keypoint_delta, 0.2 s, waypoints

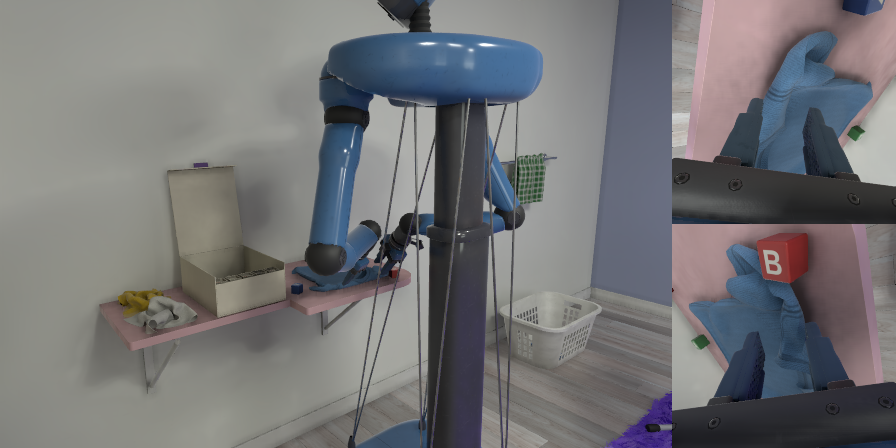R 154 501 1634, -38 78 50, 33 61 -72, 40. L 12 500 1525, -37 78 50, -61 -61 51, 40. Base. Camera 556, 0 21 98, 100 1 0

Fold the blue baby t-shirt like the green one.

R498481501508514490512507486 L499481502507515491511508487 B500500500
